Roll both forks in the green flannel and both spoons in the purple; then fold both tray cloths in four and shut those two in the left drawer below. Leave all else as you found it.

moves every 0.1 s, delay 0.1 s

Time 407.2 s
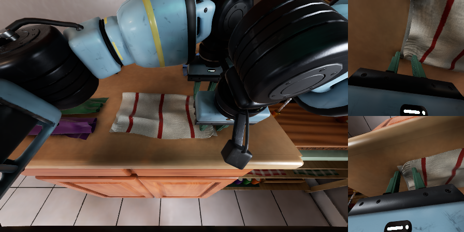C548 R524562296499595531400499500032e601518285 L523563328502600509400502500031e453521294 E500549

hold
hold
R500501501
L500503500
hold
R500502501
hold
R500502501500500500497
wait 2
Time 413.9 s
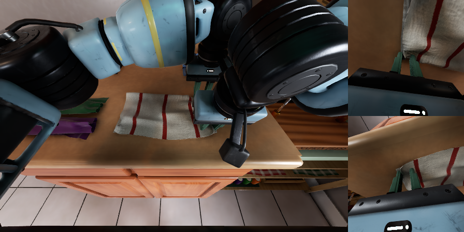C548 R523562296497595531400497500016e601519285 L522564329501600509400501499016e452522294 E500549

R499503501500500500495 L498505501499501501496
L498504501
R498504501500500500497 L499504501500500500496
L499505501
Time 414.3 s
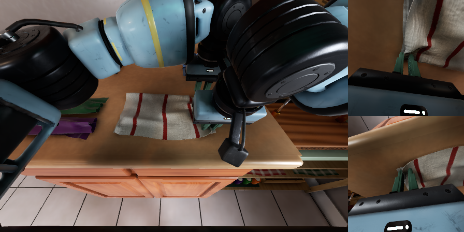C548 R522562296497595531400497500010e600519285 L521564329500600509400500500009e452522294 E500549

R499503500500500500497 L498505501500500500497
R499504500
L498504501
R499504501499500500500 L498505501
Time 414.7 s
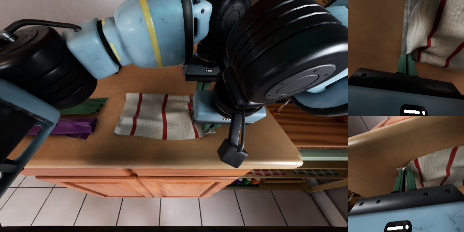C548 R522562296497595532400497500006e600519286 L521564329501600509400501500004e451522294 E500549

R499503501 L498505501
hold
R499504501
hold
L499504501
R499503501
L499505501
hold
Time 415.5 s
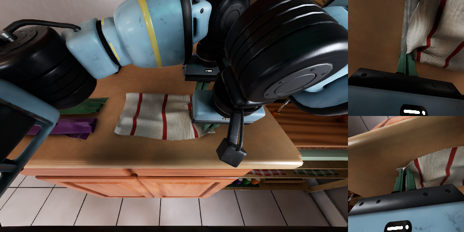C548 R522562296497595531400497500006e600519286 L521564328501600509400501500004e451522294 E500549

hold
R500504501
hold
hold
hold
hold
hold
R500503500
L499504501
R499504501
L499505501
hold
hold
hold
hold
R500503500
hold
R500504501
L499504501
hold
L499505501
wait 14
L499504501
hold
L499505501
hold
hold
hold
hold
hold
hold
R500501501500500500503
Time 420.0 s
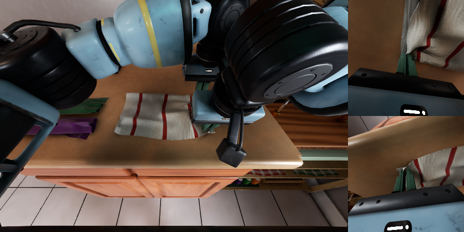C548 R522562296497595531400497500005e600519286 L521564328501600509400501500004e451522294 E500549

R500501501500500500509
R500500501499499500500
R500498501499499499517
R500498502
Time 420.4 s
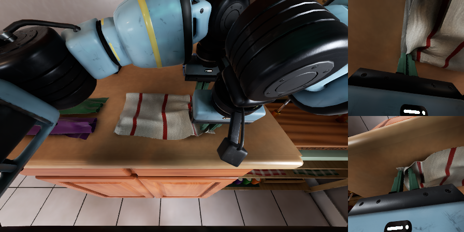C548 R522561296497595530400497499029e600519286 L521564328501600509400501500004e451522294 E500549

R499498502500500500513
hold
R500501501
R500502501
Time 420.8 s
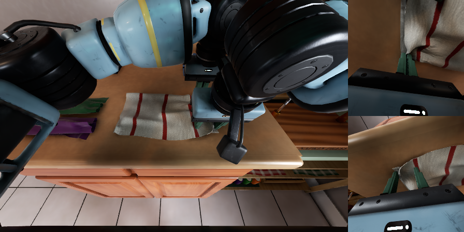C548 R522561297497595531400497499042e600519286 L521564328501600508400501500003e451522294 E500549

R500503501
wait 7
R500502501
hold
R500503501500500500497
